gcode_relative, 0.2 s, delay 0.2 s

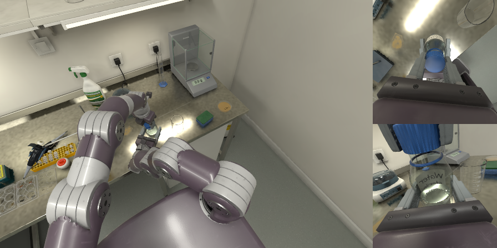R 577 -163 88, 71 -71 0, -71 -71 -2, 70. L 551 -141 177, 17 -11 -98, -82 -57 -8, 42. Camera 7 -38 908, 50 -29 -82, -51 -86 0

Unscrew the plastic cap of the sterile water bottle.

T1 G91 G1 X0.0 Y0.0 Z0.0 A0.2 B-0.1 C0.2 S60.3
T2 G91 G1 X-1.0 Y0.9 Z5.8 A0.0 B0.0 C0.0 S32.2
